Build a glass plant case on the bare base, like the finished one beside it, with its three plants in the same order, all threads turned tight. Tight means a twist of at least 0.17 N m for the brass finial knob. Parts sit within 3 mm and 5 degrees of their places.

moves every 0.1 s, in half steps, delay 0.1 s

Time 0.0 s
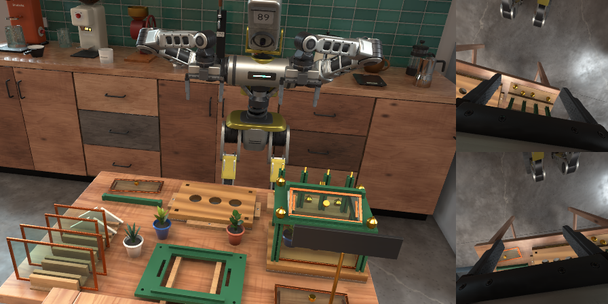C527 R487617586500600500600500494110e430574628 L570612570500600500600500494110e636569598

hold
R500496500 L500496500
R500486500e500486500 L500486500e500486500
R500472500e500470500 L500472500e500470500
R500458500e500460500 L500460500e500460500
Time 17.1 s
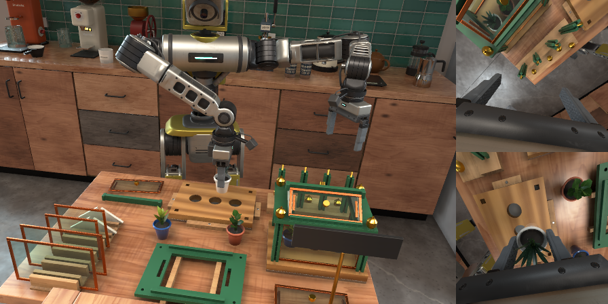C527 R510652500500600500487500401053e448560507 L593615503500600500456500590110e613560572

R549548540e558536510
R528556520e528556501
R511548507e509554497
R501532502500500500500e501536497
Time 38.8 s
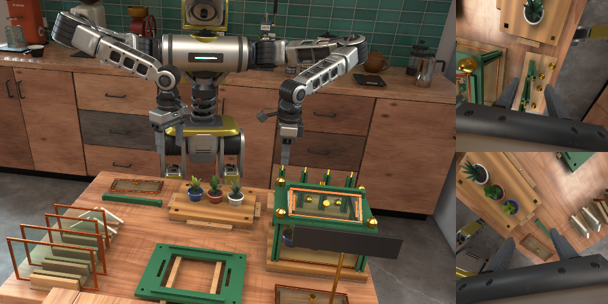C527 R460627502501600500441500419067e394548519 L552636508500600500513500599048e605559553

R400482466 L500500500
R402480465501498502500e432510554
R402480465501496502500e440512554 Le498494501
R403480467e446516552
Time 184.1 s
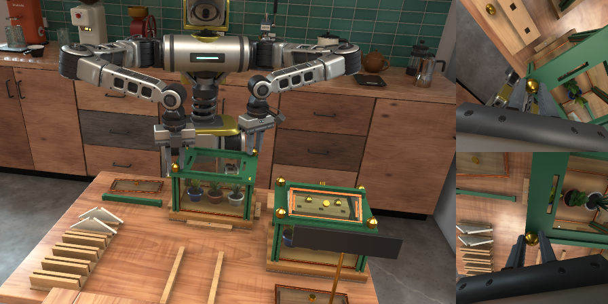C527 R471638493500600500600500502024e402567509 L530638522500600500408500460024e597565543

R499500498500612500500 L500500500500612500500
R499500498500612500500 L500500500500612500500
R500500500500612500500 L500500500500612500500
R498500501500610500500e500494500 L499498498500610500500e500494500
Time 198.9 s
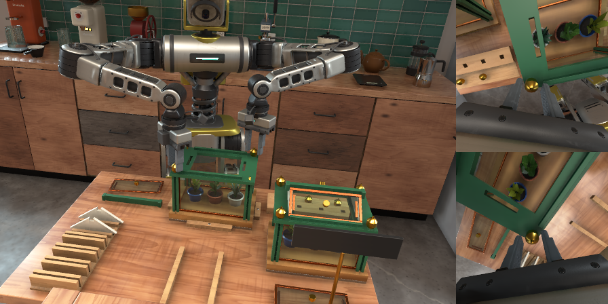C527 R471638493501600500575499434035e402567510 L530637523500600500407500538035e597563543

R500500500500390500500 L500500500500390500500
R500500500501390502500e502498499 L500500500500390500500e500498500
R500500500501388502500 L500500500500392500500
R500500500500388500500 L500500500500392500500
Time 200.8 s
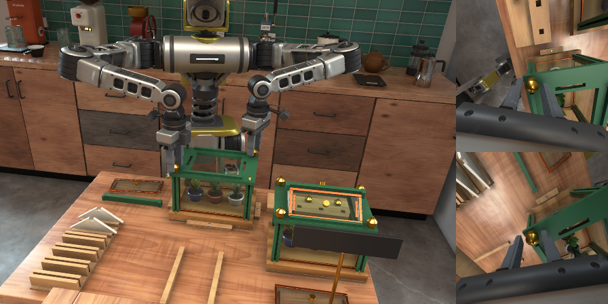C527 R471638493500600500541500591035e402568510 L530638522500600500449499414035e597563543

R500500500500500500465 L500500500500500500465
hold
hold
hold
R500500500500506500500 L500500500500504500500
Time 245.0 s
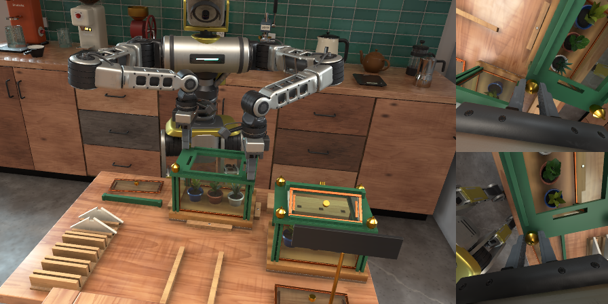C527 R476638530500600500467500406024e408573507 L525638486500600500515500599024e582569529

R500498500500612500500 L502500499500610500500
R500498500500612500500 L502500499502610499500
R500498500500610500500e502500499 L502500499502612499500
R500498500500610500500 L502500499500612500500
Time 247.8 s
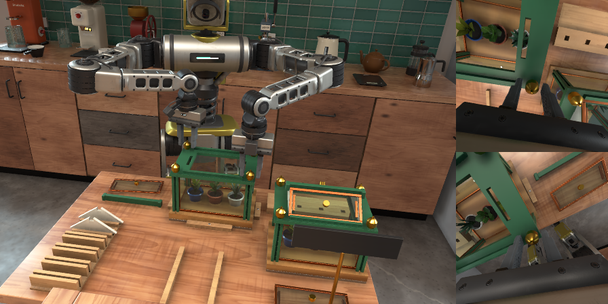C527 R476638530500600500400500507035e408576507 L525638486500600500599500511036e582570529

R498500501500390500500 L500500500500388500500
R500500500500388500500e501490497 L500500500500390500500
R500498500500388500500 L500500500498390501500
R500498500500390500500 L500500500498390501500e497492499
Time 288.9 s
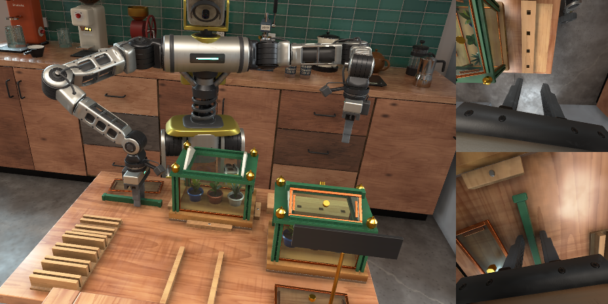C527 R438682510501600500486500401030e380587526 L596615506500600500532500595035e615566576

hold
hold
hold
R500494500
R500478500
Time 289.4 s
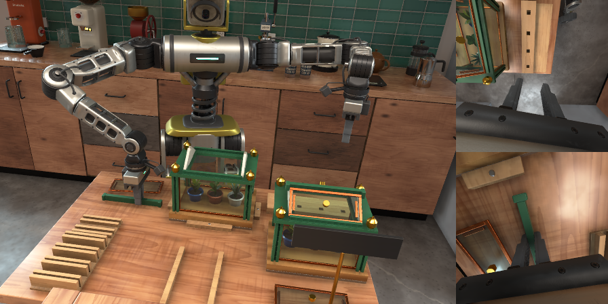C527 R438682510501600500486500401011e380587526 L596615506500600500532500595035e615566576

R500456500
R500434500
R500420500
R500414500e485460513
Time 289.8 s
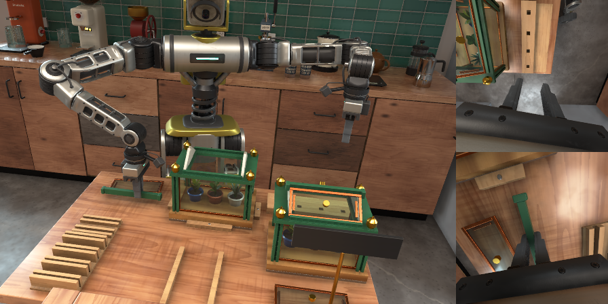C527 R438670509501600500486500401011e376582529 L596615506500600500532500595035e615566576

R500414500
R500414500
R501416502
R504414501
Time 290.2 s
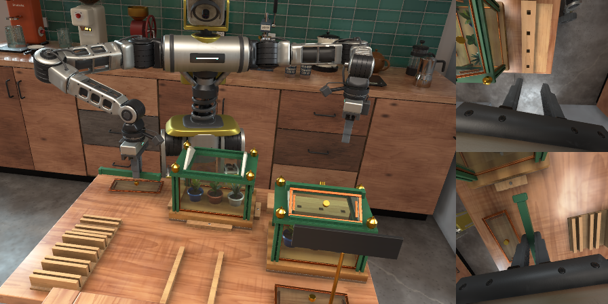C527 R438652510501600500486500401011e373574533 L596615506500600500532500595035e615566576

R510414499498500501500
R523416499
R539422497498500501500e528462472
R558432497497500503500e544454454
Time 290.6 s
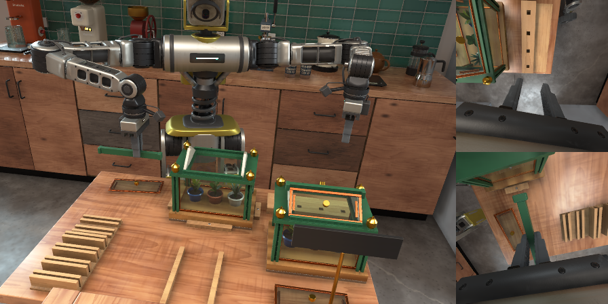C527 R442633510501600498486499401011e374567531 L596615506500600500532500595035e615566576

R575444496494500502500
R589460496492500503500
R598474497492500503500
R600482496492500501500
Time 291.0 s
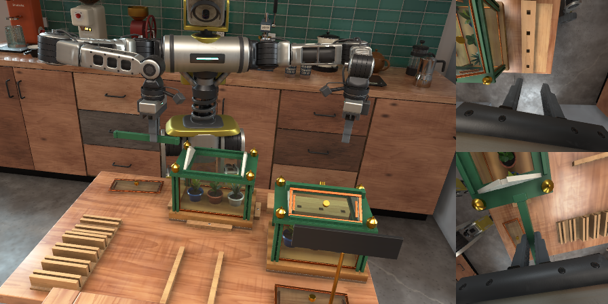C527 R459622509498600494486494401011e391559517 L596615506500600500532500595035e615566576

R600484496490498501500
R602484496490498501500e607474460
R602484497492500501500e611472471
R602484497492500501500
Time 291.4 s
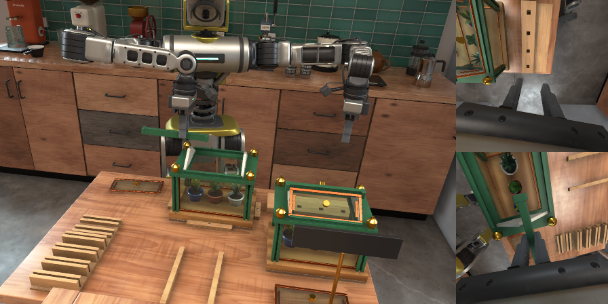C527 R481619508497599487487487402011e414554508 L596615506500600500532500595035e615566576

R600486496490500501500
R595490496492500501500
R581504496494498500500
R552532497496498501500
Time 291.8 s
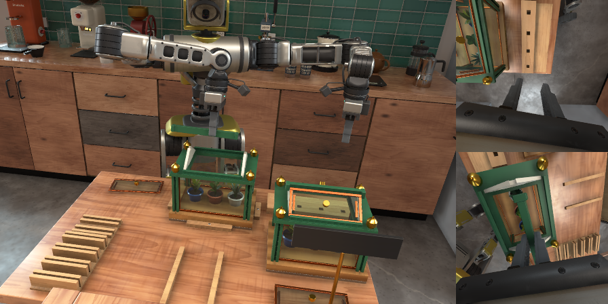C527 R502616507495598482487481403011e436552506 L597615506500600500532500595035e615566576

R527548497496500501500
R510542499
R501526502
R498512501
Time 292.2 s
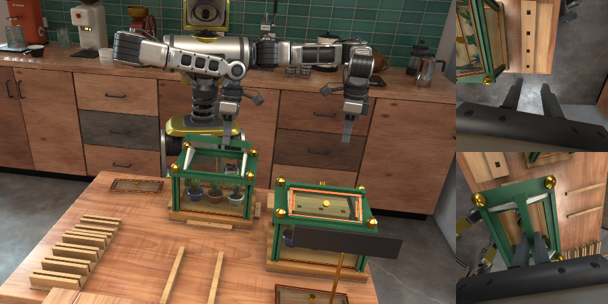C527 R508625507494598479487479403011e441556506 L596615506500600500532500595035e615566576

hold
hold
hold
R500500500
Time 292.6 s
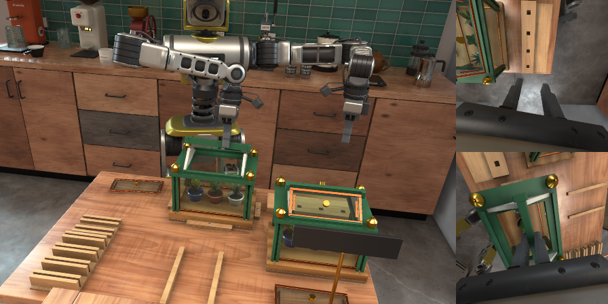C527 R507625507495598479487479403011e441557505 L596615506500600500532500595035e615566576

R500504500
R500508500
R500508500
R500506500
R500506500501500502500
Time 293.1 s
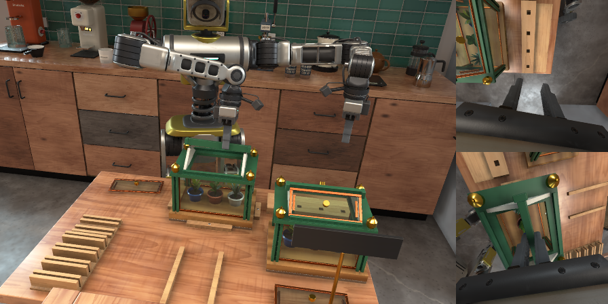C527 R507627507495598480487479403011e441557505 L596615506500600500532500595035e615566576

R500506500501498502500
R499504503
R497502503500496500500
R497502503
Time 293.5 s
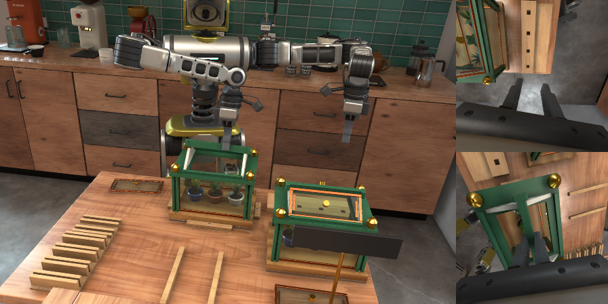C527 R507628507495598479489479403011e441558505 L596615506500600500532500595035e615566576

R497502503
R499502503501498497500
R499502503501498496500
R501502502501500496500
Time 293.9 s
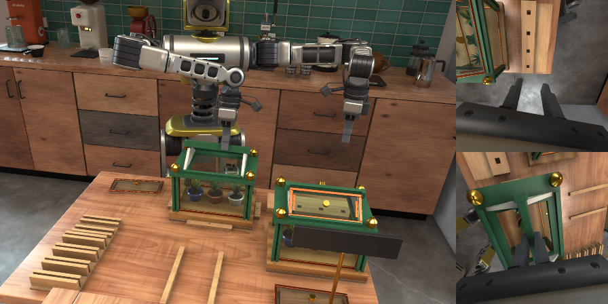C527 R507628507496598480489479403011e440558505 L596615506500600500532500595035e615566576

R501502502501500496500
R501502502499502498500
R501502502499504498500
R501502502499504498500
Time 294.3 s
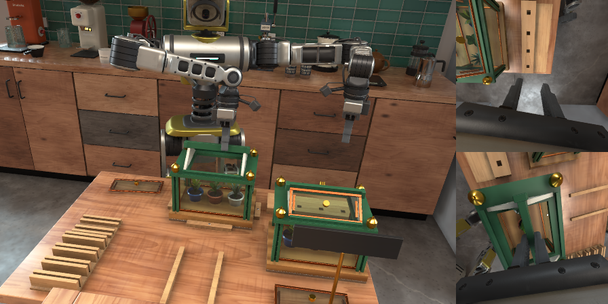C527 R507629507498598479488479403011e439558505 L596615506500600500532500595035e615566576

R501502502506502498500
R501504502516502497500
R500506500524502496500
R502506499528500497500
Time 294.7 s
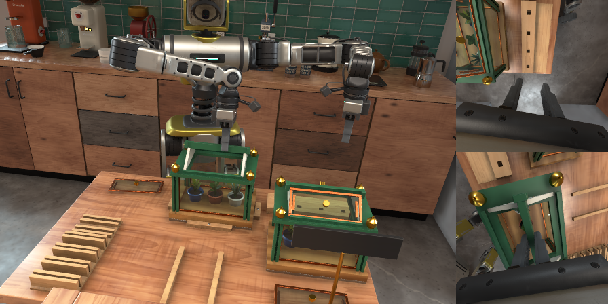C527 R507629507499599486486486402011e437561504 L596615506500600500532500595035e615566576

R502506499524500496500
R500506500514500497500
R500508500504500499500
hold
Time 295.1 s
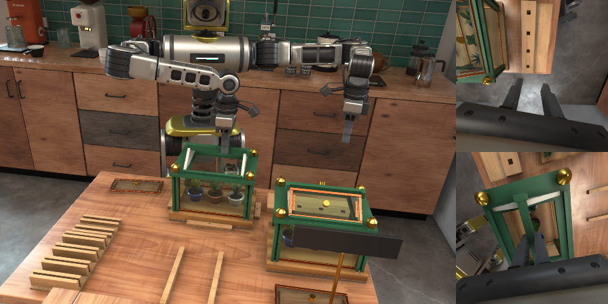C527 R507630507501600501486501401011e435565503 L596615506500600500532500595035e615566576

hold
hold
R500502500500500500525
hold
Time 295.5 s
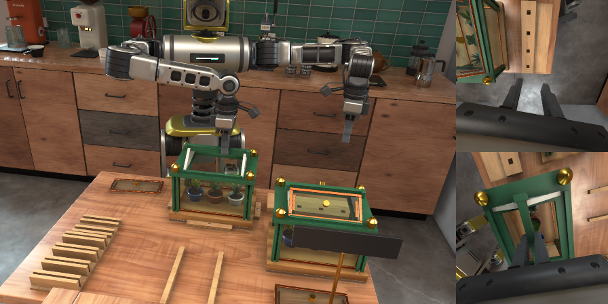C527 R507631507501600500486500401025e435565503 L596615506500600500532500595035e615566576

hold
hold
R499498498
R499484498 L500500500500494500500
R500464500 L500500500500488500500
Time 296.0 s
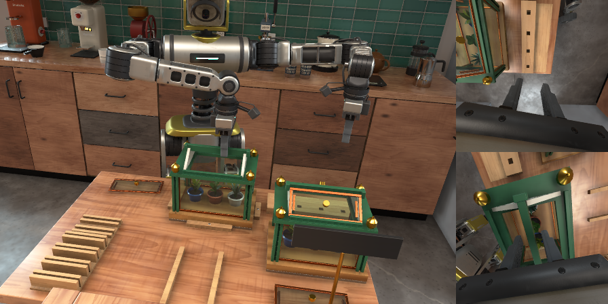C527 R507631507501600500486500401036e435564504 L596615506500600500532500595035e615566576

R500440500 L500500500500480500500
R500420500 L500500500500470500500
R494410502500504500500 L500500500500464500500
R487412504502508499500 L500500500500464500500
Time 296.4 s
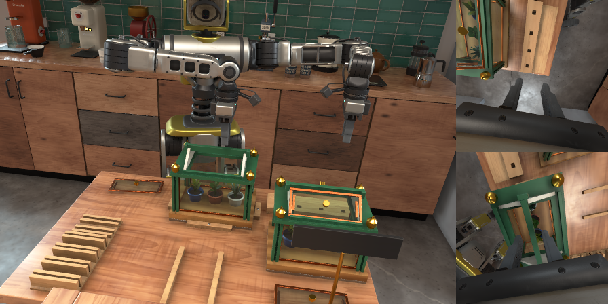C527 R507614507501600500485500401036e434556505 L597615506500600500511500599035e615566576

R472434510504516501500 L500500500500464500500
R454464515504524501500e457472510 L500500500500462500500
R441500520507530502500 L500500500500462500500
R436530522507534502500 L500498500500464500500
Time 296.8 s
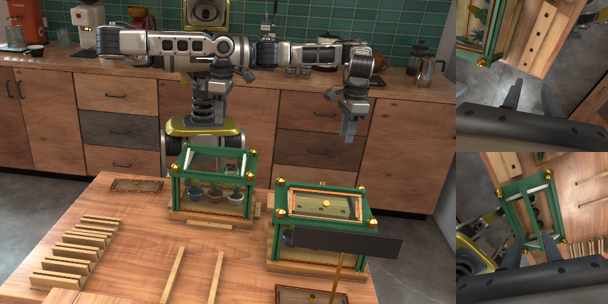C527 R500605510501600502472502404036e425551507 L597615506500600500486500599035e615566576

R434550522507536502500 L500500500500464500500
R434558522508538504500 L500500500500464500500
R432558525509538503500 L500500500500462500500
R432558525508538504500 L500500500500462500500
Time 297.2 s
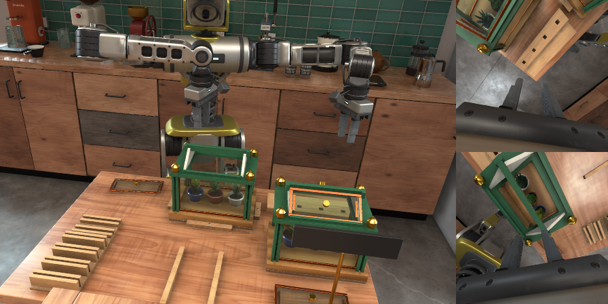C527 R485615515501600508447507415036e411556508 L597615506500600500460500592035e615567576

R432558523508536504500 L500500500500464500500
R432558523508536506500 L500500500500464500500e499494498
R432558523508538506500 L500500500500462500500
R434558522508538506500 L500500500500464500500
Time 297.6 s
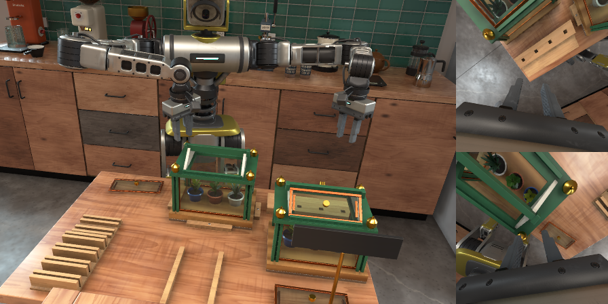C527 R470628520501599513425510434036e397563513 L597615506500600500436500577035e615566576

R432558523508536506500 L500502500500468500500
R432558523507536508500 L500500500500472500500
R432558523507536508500 L500500500499478498500
R434558524507536508500 L500500500500486500500
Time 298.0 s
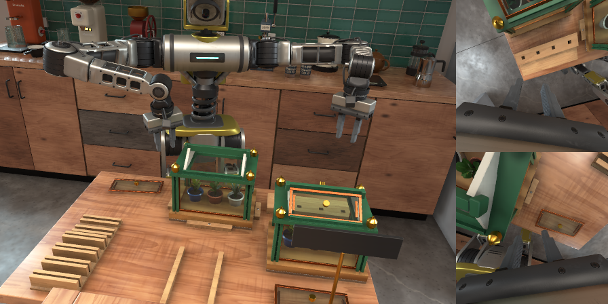C527 R456641525501598519410509458036e384570521 L597615506500600500420500560035e615566576

R432558525507536508500 L500500500500492500500
R432558523507536508500
R434562522507536508500
R436568522508534510500
